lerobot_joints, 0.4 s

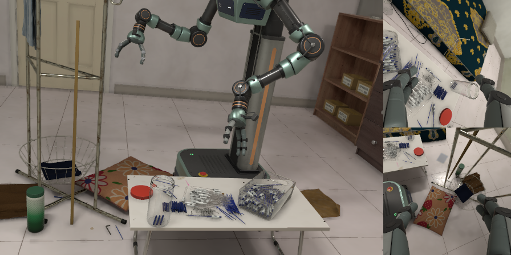R joints 9 13 100 40 -89 23, 522 -202 444, 28 44 -85, 94 -32 15, 114, tips 0 -66 146, 12 65 147, -12 65 147. L joints -47 32 105 -24 -58 -105, 191 527 289, 24 62 -75, 73 40 56, 112, tips 0 65 147, 12 -65 148, -12 -65 148. Torso joints 633. Camera 763 1795 862, -28 -89 -35, -96 25 13
{"right_j1.pos": 8.8, "right_j2.pos": 13.5, "right_j3.pos": 100.4, "right_j4.pos": 39.5, "right_j5.pos": -89.4, "right_j6.pos": 23.1, "right_grip.pos": 91, "right_thumb_x.pos": 0.0, "right_thumb_y.pos": -66.4, "right_thumb_z.pos": 146.1, "right_index_x.pos": 11.5, "right_index_y.pos": 65.2, "right_index_z.pos": 147.2, "right_middle_x.pos": -11.5, "right_middle_y.pos": 65.2, "right_middle_z.pos": 147.2, "left_j1.pos": -47.4, "left_j2.pos": 32.4, "left_j3.pos": 104.6, "left_j4.pos": -24.1, "left_j5.pos": -57.5, "left_j6.pos": -105.1, "left_grip.pos": 89, "left_thumb_x.pos": 0.0, "left_thumb_y.pos": 64.7, "left_thumb_z.pos": 147.2, "left_index_x.pos": 11.5, "left_index_y.pos": -64.5, "left_index_z.pos": 147.8, "left_middle_x.pos": -11.5, "left_middle_y.pos": -64.5, "left_middle_z.pos": 147.8, "t1.pos": 632.7}

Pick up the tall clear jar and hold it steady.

{"right_j1.pos": 7.8, "right_j2.pos": 8.6, "right_j3.pos": 92.2, "right_j4.pos": 48.2, "right_j5.pos": -85.5, "right_j6.pos": 13.7, "right_grip.pos": 85, "right_thumb_x.pos": 0.0, "right_thumb_y.pos": -66.6, "right_thumb_z.pos": 145.0, "right_index_x.pos": 11.5, "right_index_y.pos": 65.5, "right_index_z.pos": 146.5, "right_middle_x.pos": -11.5, "right_middle_y.pos": 65.5, "right_middle_z.pos": 146.5, "left_j1.pos": -45.6, "left_j2.pos": 38.7, "left_j3.pos": 107.1, "left_j4.pos": -15.6, "left_j5.pos": -58.7, "left_j6.pos": -69.7, "left_grip.pos": 76, "left_thumb_x.pos": 0.0, "left_thumb_y.pos": 53.1, "left_thumb_z.pos": 148.2, "left_index_x.pos": 11.5, "left_index_y.pos": -54.7, "left_index_z.pos": 148.8, "left_middle_x.pos": -11.5, "left_middle_y.pos": -54.7, "left_middle_z.pos": 148.8, "t1.pos": 632.6}
